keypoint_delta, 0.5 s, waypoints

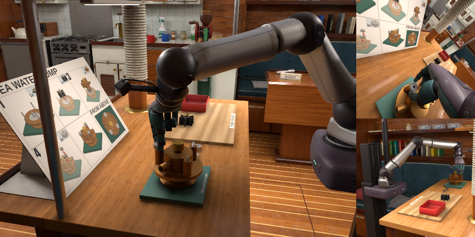R -47 320 666, 0 100 -1, -26 1 96, 17, tips 15 25 125, 15 69 126, 6 43 74, -10 40 66, -21 39 60. Base. Camera 432, 0 36 93, 100 -1 0

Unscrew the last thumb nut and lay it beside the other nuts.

R501501498500500521499500485t502517495i503482494m500500496r500500496l501500496 B500500500
